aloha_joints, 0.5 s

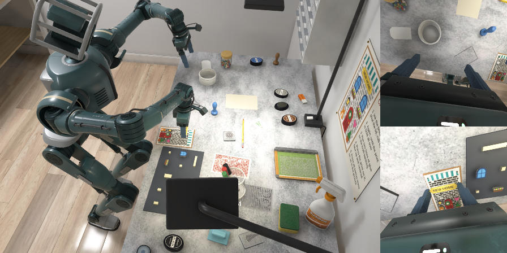R joints 105 16 -108 92 105 -77 -112, 457 -29 58, 0 -1 -100, 5 -100 1, 65. L joints 110 72 -88 119 -86 95 47, 414 312 183, 27 0 -96, 0 -100 0, 110. Torso joints 264. Base. Camera 663 -948 1086, -13 67 -73, 98 18 -2
[1.921, 1.259, -1.533, 2.082, -1.496, 1.658, 0.829, 1.00, 1.840, 0.286, -1.891, 1.600, 1.828, -1.336, -1.949, 0.59, 0.264, 0.000, 0.000, 0.000]

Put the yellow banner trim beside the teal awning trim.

[1.922, 1.260, -1.532, 2.082, -1.495, 1.659, 0.828, 1.00, 1.797, 0.284, -1.911, 1.605, 1.786, -1.300, -1.936, 0.55, 0.264, 0.000, 0.000, 0.000]
